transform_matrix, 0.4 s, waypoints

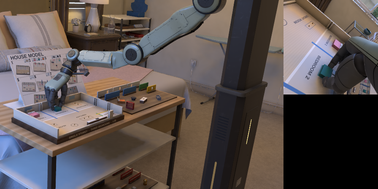R 682 268 44, 1 3 -100, -3 100 3, 13, tips 20 33 148, 21 78 150, 8 54 76, -14 51 67. Base. Camera -610 1330 658, 57 -77 -30, -78 -61 10
matrix: -1.000 -0.027 0.015 0.682 -0.026 0.999 0.031 0.268 -0.016 0.031 -0.999 0.044; gripper: 0.013; thumb: 0.020 0.033 0.148; index: 0.021 0.078 0.150; middle: 0.008 0.054 0.076; ring: -0.014 0.051 0.067
base: 0.000 0.000 0.000

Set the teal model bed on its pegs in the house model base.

matrix: -1.000 -0.027 0.014 0.682 -0.027 0.999 0.031 0.268 -0.015 0.031 -0.999 0.042; gripper: 0.015; thumb: 0.020 0.032 0.148; index: 0.021 0.079 0.150; ring: -0.013 0.051 0.067
